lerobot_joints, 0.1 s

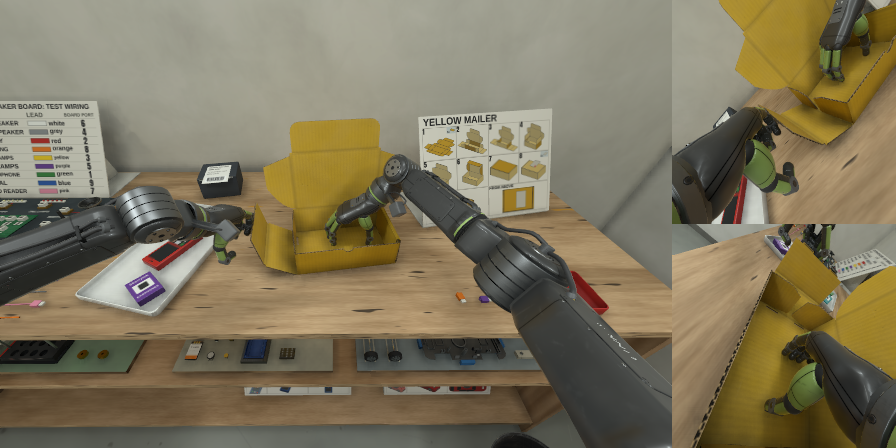R joints 76 10 -63 41 95 -77 -64, 609 -35 16, 1 1 -100, 4 100 1, 74, tips 15 0 124, 21 89 125, 4 90 125, -12 91 122, -27 92 108. L joints 81 60 -78 116 57 -61 45, 518 209 84, 14 -4 -99, -95 27 -15, 29, tips 16 -16 107, 16 -77 108, 6 -44 74, -10 -40 66, -21 -39 59. Torso joints 300. Base. Head 0 39. Camera 103 2 480, 78 0 -63, 0 -100 0
{"right_j1.pos": 76.4, "right_j2.pos": 9.9, "right_j3.pos": -62.9, "right_j4.pos": 40.7, "right_j5.pos": 95.4, "right_j6.pos": -76.9, "right_j7.pos": -63.7, "right_grip.pos": 77, "right_thumb_x.pos": 14.6, "right_thumb_y.pos": 0.1, "right_thumb_z.pos": 124.2, "right_index_x.pos": 20.5, "right_index_y.pos": 89.1, "right_index_z.pos": 125.0, "right_middle_x.pos": 3.5, "right_middle_y.pos": 89.6, "right_middle_z.pos": 124.5, "right_ring_x.pos": -12.3, "right_ring_y.pos": 91.0, "right_ring_z.pos": 121.8, "right_little_x.pos": -27.4, "right_little_y.pos": 92.3, "right_little_z.pos": 108.1, "left_j1.pos": 80.7, "left_j2.pos": 60.2, "left_j3.pos": -78.0, "left_j4.pos": 115.6, "left_j5.pos": 56.7, "left_j6.pos": -61.1, "left_j7.pos": 45.5, "left_grip.pos": 31, "left_thumb_x.pos": 15.7, "left_thumb_y.pos": -16.1, "left_thumb_z.pos": 107.2, "left_index_x.pos": 15.9, "left_index_y.pos": -77.5, "left_index_z.pos": 107.6, "left_middle_x.pos": 6.1, "left_middle_y.pos": -43.5, "left_middle_z.pos": 74.1, "left_ring_x.pos": -9.6, "left_ring_y.pos": -39.9, "left_ring_z.pos": 66.4, "left_little_x.pos": -21.1, "left_little_y.pos": -38.8, "left_little_z.pos": 59.4, "t1.pos": 299.7, "forward.pos": 0.0, "left.pos": 0.0, "turn_left.pos": 0.0, "pan.pos": 0.1, "tilt.pos": 38.9}

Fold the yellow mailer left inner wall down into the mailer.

{"right_j1.pos": 75.3, "right_j2.pos": 9.5, "right_j3.pos": -63.4, "right_j4.pos": 39.4, "right_j5.pos": 94.9, "right_j6.pos": -76.6, "right_j7.pos": -64.7, "right_grip.pos": 74, "right_thumb_x.pos": 14.6, "right_thumb_y.pos": 3.9, "right_thumb_z.pos": 124.8, "right_index_x.pos": 20.6, "right_index_y.pos": 89.8, "right_index_z.pos": 125.6, "right_middle_x.pos": 3.5, "right_middle_y.pos": 90.6, "right_middle_z.pos": 125.5, "right_ring_x.pos": -12.6, "right_ring_y.pos": 91.3, "right_ring_z.pos": 122.0, "right_little_x.pos": -27.3, "right_little_y.pos": 91.9, "right_little_z.pos": 107.8, "left_j1.pos": 82.9, "left_j2.pos": 59.8, "left_j3.pos": -80.5, "left_j4.pos": 114.7, "left_j5.pos": 57.3, "left_j6.pos": -60.3, "left_j7.pos": 45.8, "left_grip.pos": 31, "left_thumb_x.pos": 15.7, "left_thumb_y.pos": -15.9, "left_thumb_z.pos": 107.2, "left_index_x.pos": 15.9, "left_index_y.pos": -77.5, "left_index_z.pos": 107.6, "left_middle_x.pos": 6.1, "left_middle_y.pos": -43.5, "left_middle_z.pos": 74.0, "left_ring_x.pos": -9.6, "left_ring_y.pos": -39.9, "left_ring_z.pos": 66.6, "left_little_x.pos": -20.6, "left_little_y.pos": -38.8, "left_little_z.pos": 59.4, "t1.pos": 296.5, "forward.pos": 0.0, "left.pos": 0.0, "turn_left.pos": 0.0, "pan.pos": 0.2, "tilt.pos": 39.1}
